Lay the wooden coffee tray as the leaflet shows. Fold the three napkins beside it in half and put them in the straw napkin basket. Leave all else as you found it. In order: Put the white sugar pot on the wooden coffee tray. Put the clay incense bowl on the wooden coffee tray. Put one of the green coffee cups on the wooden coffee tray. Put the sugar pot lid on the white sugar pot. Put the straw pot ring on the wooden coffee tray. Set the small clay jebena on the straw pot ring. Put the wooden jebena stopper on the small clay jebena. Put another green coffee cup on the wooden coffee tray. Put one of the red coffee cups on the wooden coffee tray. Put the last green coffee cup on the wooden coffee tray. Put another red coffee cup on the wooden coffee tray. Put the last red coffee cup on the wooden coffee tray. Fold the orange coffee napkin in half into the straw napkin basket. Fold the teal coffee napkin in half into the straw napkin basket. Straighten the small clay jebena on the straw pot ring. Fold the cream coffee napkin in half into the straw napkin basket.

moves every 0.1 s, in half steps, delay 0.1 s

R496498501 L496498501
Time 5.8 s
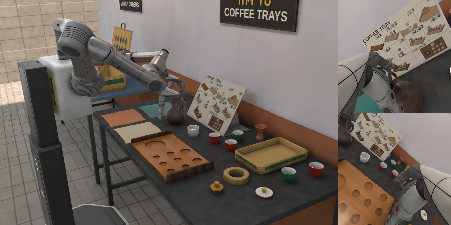C521 R497637604499600500583501556104t509490633i525612635m507613635r489613631e417541545 L503657733500600500417500444104t509510633i525388635m506387635r489387631e416606778

B501497500
B504488500
R499498498 B509476500
B513464500
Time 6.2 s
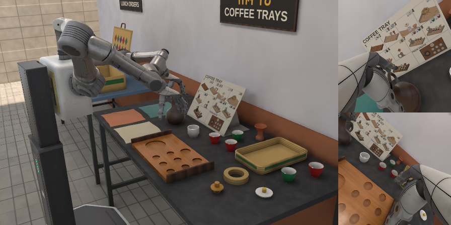C521 R499636603499600500583500556104t509490633i525612635m507613635r489613631e419541544 L504656731500600500417500444104t509510633i525388635m506387635r489387631e418606777

B516455500
B519448499
L499498496 B520444499
B521441499
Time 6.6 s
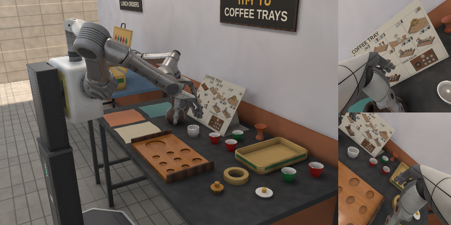C521 R517637589499600500583501555104t509490633i525612635m507613635r489613631e434542533 L522657718500600500417500444104t509510633i525388635m506387635r489387631e433606765

B520443500
B519447500
B516453500
B513463500
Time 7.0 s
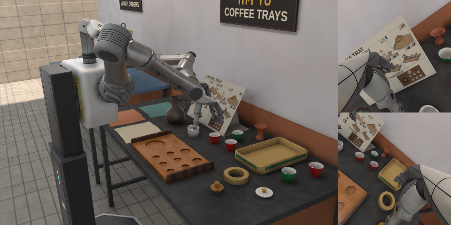C521 R537637574499600501583501555104t509490633i525612635m507613635r489613631e454541518 L543657703499600500417500444104t509510633i525388635m506387635r489387631e454606750

B510473500
B506485499
hold
hold
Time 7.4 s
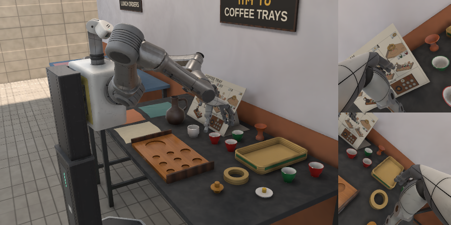C521 R545637568499600501583501555104t509490633i525612635m507613635r489613631e464541511 L551657697499600500417500444104t509510633i525388635m506387635r489387631e464606743

hold
hold
hold
hold
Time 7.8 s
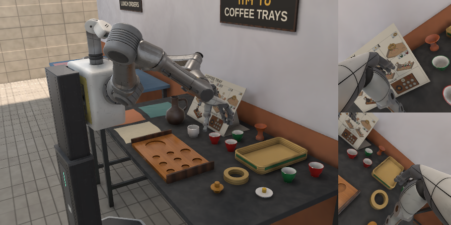C521 R544637568499600500583501555104t509490633i525612635m507613635r489613631e464541510 L550657697500600500417500444104t509510633i525388635m506387635r489387631e464606743

hold
hold
hold
Lr500502500
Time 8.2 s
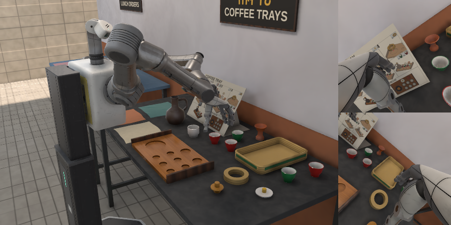C521 R545637568499600500583501555104t509490633i525612635m507613635r489613631e464541510 L551657697500600500417500444104t509510633i525388635m506387635r489387631e465606743

Lr499521500
Li501500500r499555485
Lr500563458
Lr501545444
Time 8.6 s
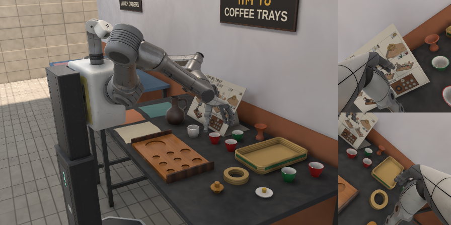C521 R545637568499600500583501555104t509490633i525612635m507613635r489613631e464541510 L551657697500600500417500444104t509510633i525388635m506387635r487427625e465606743

Lr502516457
hold
Lr501500494
L496500499t501496501i500502501m500502500r500500498
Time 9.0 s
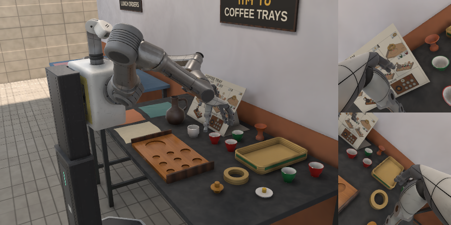C521 R545637568499600500583501555104t509490633i525612635m507613635r489613631e464541510 L551657697500600500417500444104t509510633i526388635m506387635r489457573e465606743

L487506498500504500500t501494501i500506501m500505500
L475516496500508500500i500505500
L460526494500512500500m500504500
L449534492500516500500i500497498
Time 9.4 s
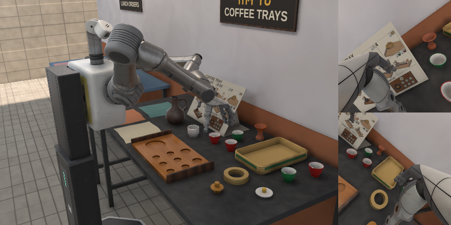C521 R545637568499600500583501555104t509490633i525612635m507613635r489613631e464541510 L548659696500600500415500447094t510504634i525397637m506392635r489457572e463607744

L440540491500520500500i500495498
L435546490500520500500i500491498
L440542491498518501500t500492501i500495499m500504500r500500498
L449534494498516501500t500501500i500493498m501500500r500500499
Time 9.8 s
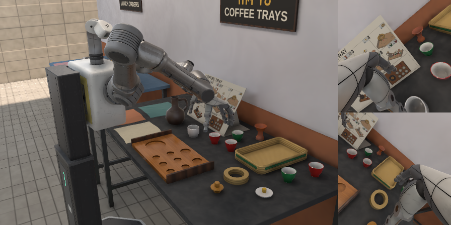C521 R545637568499600500583501555104t509490633i525612635m507613635r489613631e464541510 L535668694500600501409500460094t510504634i525394637m506393635r489457572e457612751

L462524494498512501500i500500499m500499500
L473516496500508500500t499504499i500500499m500498500r500500501e484520510
L484508497e491514505
Li501497498
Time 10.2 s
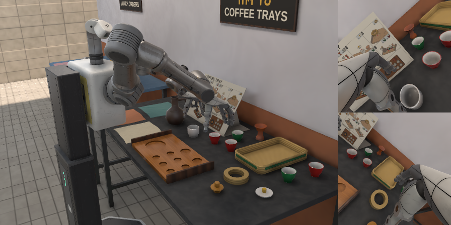C521 R545637568499600500583501555104t509490633i525612635m507613635r489613631e465541510 L529673693500600500406500467093t510504634i525396637m507393635r489457571e451616755

Li501496498
Lt500498500i501493498m500501500
Lt500487501i500497499m500506500r500500498
L498498501t500501500i500493498m500499500r500499500
Li500497498m500498500r500500501
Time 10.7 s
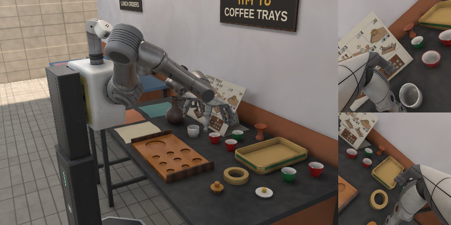C521 R545637568499600500583501555104t509490633i525612635m507613635r489613631e465541510 L528674693500600500406500467090t510501634i525395637m507395635r489457571e451617755

L496496501t499507499i500497498r500500501
Li500498499
hold
hold
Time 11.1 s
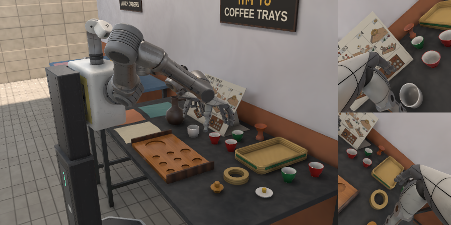C521 R545637568499600500583501555104t509490633i525612635m507613635r489613631e465541510 L528673693500600500406500467093t510504634i525397637m507393635r489456571e451616755

L498510501t500498500i501493498m500501500
L498522501t500489501i500496499m500506500r500500498
L497538499t500480502i500502500m500510500r500500497
L497548499t500503500i501499499m500498500r500500501
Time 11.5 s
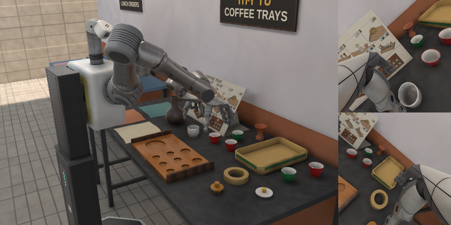C521 R545637568499600500583501555104t509490633i525612635m507613635r489613631e465541510 L528677693500600500406500467086t511498634i525395637m507397635r489456570e451618755

L496558499i501497498r500500502
L496560499i501494497r500500502
L495558497
L497548499i500497498
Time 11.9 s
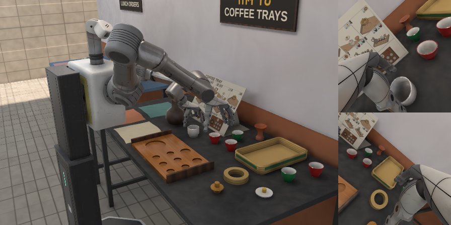C521 R545637568499600500583501555104t509490633i525612635m507613635r489613631e465541510 L528689693500600500406500467092t510503634i526396637m507393635r489456572e450624753

L497534499
L496524499
hold
L498502501
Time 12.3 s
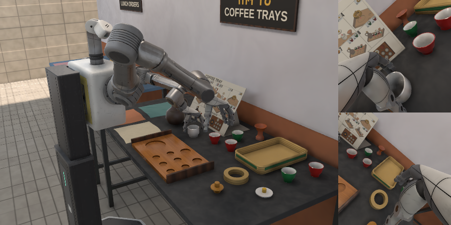C521 R545637568499600500583501555104t509490633i525612635m507613635r489613631e465541510 L528696692500600500406500467094t510504634i526393635m507393635r489456572e450629752

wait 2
Lt500499500i500502500m500502500
Lt501496500i500505500m500505500
Li500505500
Lt501496500i500505500m500505500
Lt501496500i500505500m500505500
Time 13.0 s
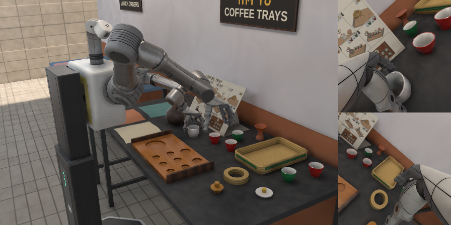C521 R545637568499600500583501555104t509490633i525612635m507613635r489613631e465541510 L528696692500600500406500467087t510501634i525398635m507397635r489456572e450629752

Lt501496500i500505500m500505500
Lt501496500i500505500m500505500
Lt501496500i500505500m500505500
Lt501496500i500505500m500505500
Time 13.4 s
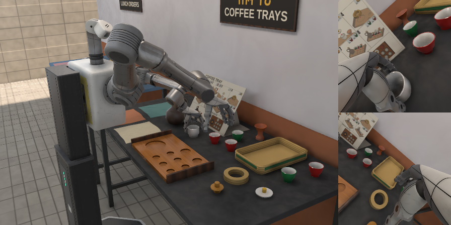C521 R545637568499600500583501555104t509490633i525612635m507613635r489613631e465541510 L528696692500600500406500467076t511496634i525404635m507403635r489456572e450629752

Lt501496500i500505500m500505500
Lt501496500i500505500m500505500
Lt500501500i500505500m500505500
Li500505500m500505500
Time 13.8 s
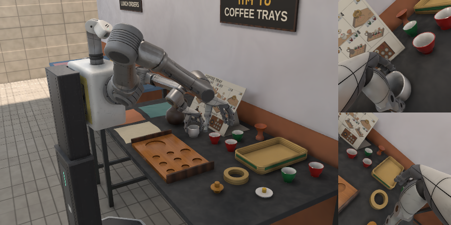C521 R545637568499600500583501555104t509490633i525612635m507613635r489613631e465541510 L528696692500600500406500467066t512492634i525410635m507409635r489456572e450629752

Li500505500m500505500
Li500505500m500505500
Lt500498500i500501500m500501500
Lt500492500i500501500m500501500r500500499
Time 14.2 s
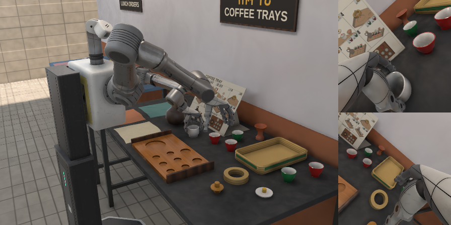C521 R545637568499600500583501555104t509490633i525612635m507613635r489613631e465541510 L528696692500600500406500467063t511494634i526415636m507414635r489456572e450629752

Lt501487500i500503500m500503499r500500497
Lt501486500i500505500m500505499
Lt500488500i499505499r500500497
Lt500487500i499508499m500507499r500500497
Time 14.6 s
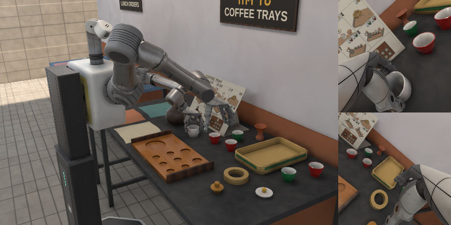C521 R545637568499600500583501555104t509490633i525612635m507613635r489613631e465541510 L528696692500600500406500467061t512492634i526415636m507414635r489456569e450629752

Lt500488500r500500497
Lt500487499r500500497
Lt500487499i499507499r500499497
Lt500487499r500499497
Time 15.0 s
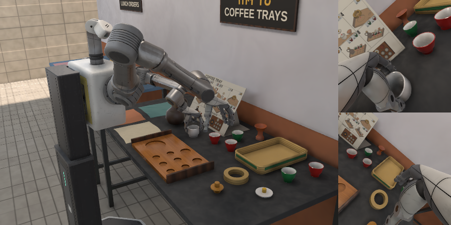C521 R545637568499600500583501555104t509490633i525612635m507613635r489613631e465541510 L528696692500600500406500467060t512492634i526416636m507415636r489456565e450629752

L496496501t500487499r500499497
L496484501t500487499r500499497e497500503
L498466501t500487499
L497446499t500487500r500499499
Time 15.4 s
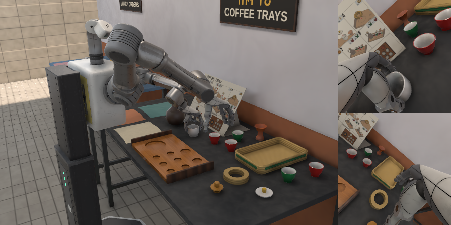C521 R545637568499600500583501555104t509490633i525612635m507613635r489613631e465541510 L528694693500600500406500467060t512492634i526416635m507415636r489455561e449629752

L496432493500502500500t500487500r500499499
L490432472t500487500
L487442448498502501500t500486499
L481466426498504501500t500486499
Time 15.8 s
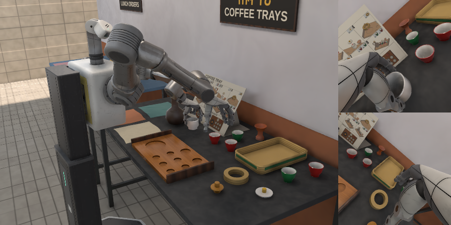C521 R545637568499600500583501555104t509490633i525612635m507613635r489613631e465541510 L527682689500600500405500468061t512492634i526416635m507415636r489454560e451622753

L478486417501504502500t500486499
L477496413501504502500t500487499e544512449
L476498411500504500500t500487499e541520446
L474498412500504500500t500487500
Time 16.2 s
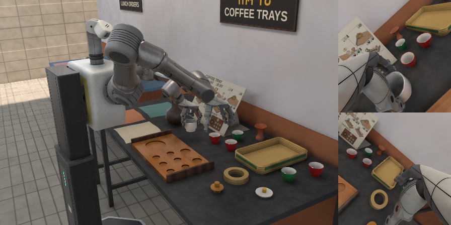C521 R545637568499600500583501555104t509490633i525612635m507613635r489613631e465541510 L523679671499600500404499471060t512492634i526416635m507415636r489454560e460622745

L475498413500504500500t500487500
L476498411500506500500t500487500
L476500411t500486499e543494433
L477504413500504500500t500486499e544482430
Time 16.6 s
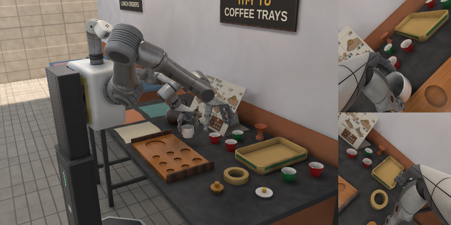C521 R545637568499600500583501555104t509490633i525612635m507613635r489613631e464541510 L518679652499600500404499474061t512492634i526416635m507415636r489454560e468624732

L479510418500504500500t500486499
L482526441t500487499
L489538466498502501500t500487499
L494540487t500487500
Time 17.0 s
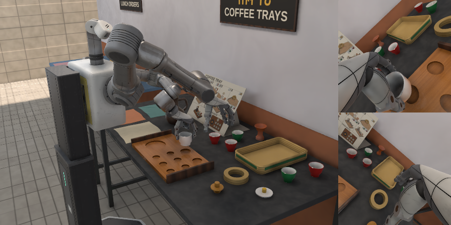C521 R545637568499600500583501555104t509490633i525612635m507613635r489613631e464541510 L515683637499600500403499476060t512492634i526416635m507415636r489454560e476623718

L496530499t500487500
L496516501t500487500
Lt500486499
Lt500486499
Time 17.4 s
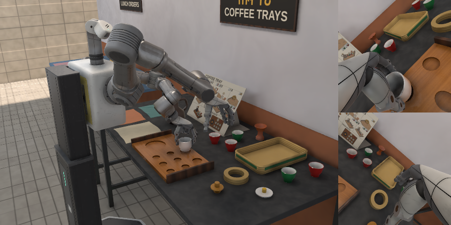C521 R545637568499600500583501555104t509490633i525612635m507613635r489613631e464541510 L515689637499600499403499476061t512492634i526416635m507415636r489454560e475627717

Lt500486499
L498498501499500498500t500487499
L498500501t500487499
L497504499501500497500t500487499m500506498
L497506499t500487500
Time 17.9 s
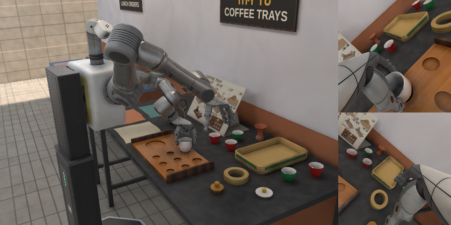C521 R545637568499600500583501555104t509490633i525612635m507613635r489613631e464541510 L515689636500600499403500476060t512492633i526416635m507415636r489454560e475627717

L497506499t500487500
L498506501t500486500
L498508501t500486500
L498508501t499486500
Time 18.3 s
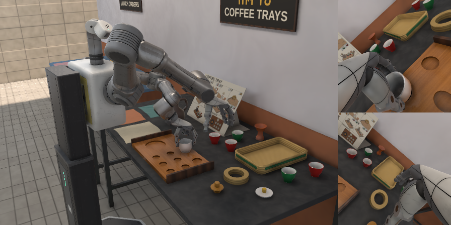C521 R545637568499600500583501555104t509490633i525612635m507613635r489613631e464541510 L515691636500600500403500476060t512492634i526416635m507415635r489454560e475628716

L496508501t499486500
L496506501t499486499i500506499
L498506501t499486499
Lt499486499
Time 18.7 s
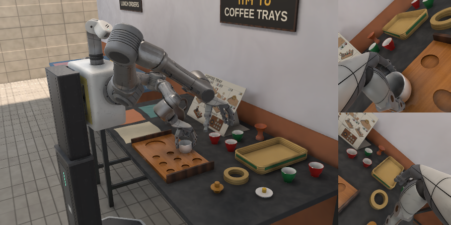C521 R545637568499600500583501555104t509490633i525612635m507613635r489613631e464541510 L515693636501600500403500476060t512492634i526416635m507415635r489454560e475629716

L496496501t499487500
Lt499487500
Lt499487499
L497498499t499486499m500506499
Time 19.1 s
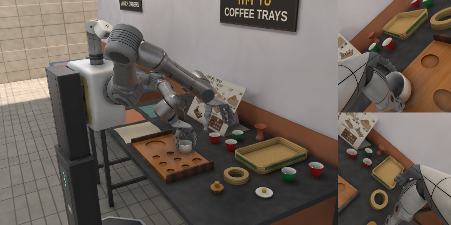C521 R545637568499600500583501555104t509490633i525612635m507613635r489613631e465541510 L515693636500600500403500476060t512492634i526416635m507415635r489454560e475629716

Lt499487499
Lt499487499
L498498501t500493500i499503500m500504500
Lt500499500i500501500m500501500
Lt500501500i500499500m500499500
hold
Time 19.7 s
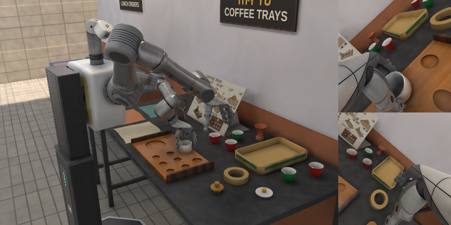C521 R545637568499600500583501555104t509490633i525612635m507613635r489613631e464541510 L515693636500600500403500476062t511493634i526415635m507414635r489454560e475629716

Lt500501500i500499500m500499500
Li500499500m500499500
Lt499504500i500495500m500495500
Lt499506500i500489500m500489500r500502505
Lt499508500i500486500m500487500
Lt499505500i499489500m500490500r500501507
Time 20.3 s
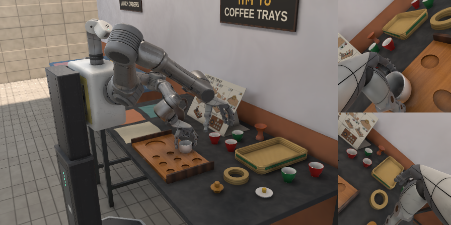C521 R545637568499600500583501555104t509490633i525612635m507613635r489613631e464541510 L515693636501600500403500476076t511499634i526407635m507406635r489455562e475629716

Lt500502500r500501506
Lt500499500r500501506
Lt500497500
hold
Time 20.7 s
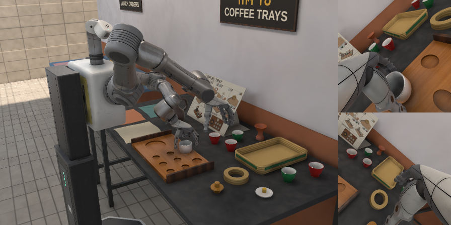C521 R545637568499600500583501555104t509490633i525612635m507613635r489613631e464541510 L515693636501600500403500476087t510502634i525398635m507398635r489457570e475629716

hold
hold
L498482501
L498464501
L498444501
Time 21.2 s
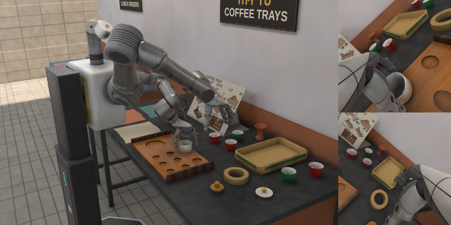C521 R545637568499600500583501555104t509490633i525612635m507613635r489613631e464541510 L515691636501600500403500476085t510500634i525398635m507398635r489457571e475628716

L496430501
L495416504e516430503
L492412513500498500500e513418508
L484416533e499432530
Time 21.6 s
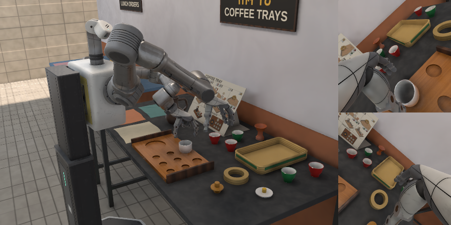C521 R545637568499600500583501555104t509490633i525612635m507613635r489613631e464541510 L515676637501600500403501476085t510500634i525398635m507398635r489457571e478618717

L474430553500498500500e484456547
L467450572e471472565
L462468582501496502500
L460482587
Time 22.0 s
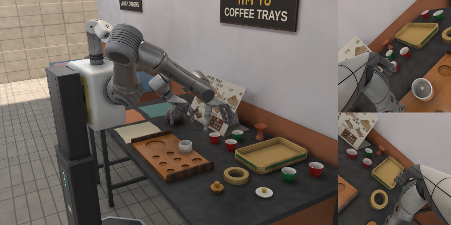C521 R545637568499600500583501555104t509490633i525612635m507613635r489613631e464541510 L510663649501600500403501475085t510500634i525398635m507398635r489457571e475607727

L460488587501496502500
L460492587
L460492587500496500500e434496575
L460492587
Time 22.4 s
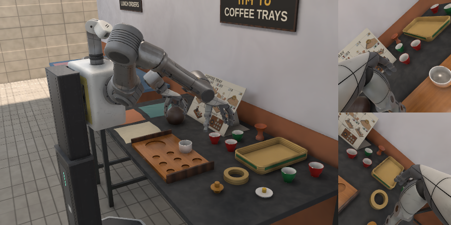C521 R545637568499600501583501555104t509490633i525612635m507613635r489613631e464542510 L502661667501600500404501472085t510500634i525398635m507398635r489457571e464604744

L460492587501496502500
L460492587
L460492587
L460492587502496499500e403490562
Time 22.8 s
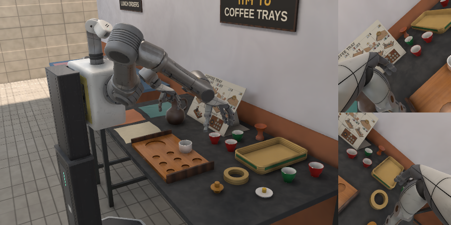C521 R545637568499600501583501555104t509490633i525612635m507613635r489613631e465541510 L494659685501600500405500470085t510500634i525398635m507398635r489457571e447601760

L460492587e395496558
L460492587501496502500e391494551
L462490587
L460492587500496500500
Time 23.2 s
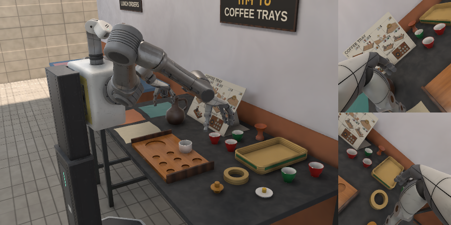C521 R545637568499600500583501555104t509490633i525612635m507613635r489613631e464542510 L485658704500600500405500468085t510500634i525398635m507398635r489457571e425599772

L460492587
L460492587500496500500
L460490589
L460492587500496500500
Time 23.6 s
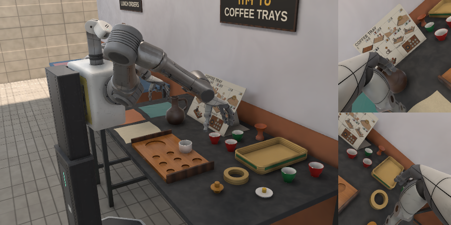C521 R545637568499600501583501555104t509490633i525612635m507613635r489613631e464542510 L478656722501600500406500466085t510500634i525398635m507398635r489457571e399594778

L460492587500496500500
L460492587
L462492587500496500500
L462492587
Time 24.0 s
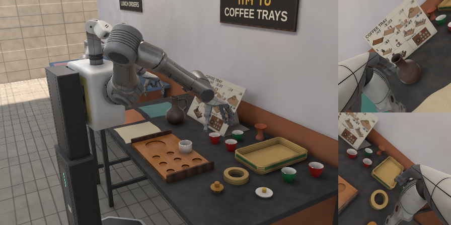C521 R544637568499600500583501555104t509490633i525612635m507613635r489613631e465542510 L469655741500600500407500464085t510500634i525398635m507398635r489457571e375587777

L460492587500496500500
L460490587
L460490587500496500500
L461492585
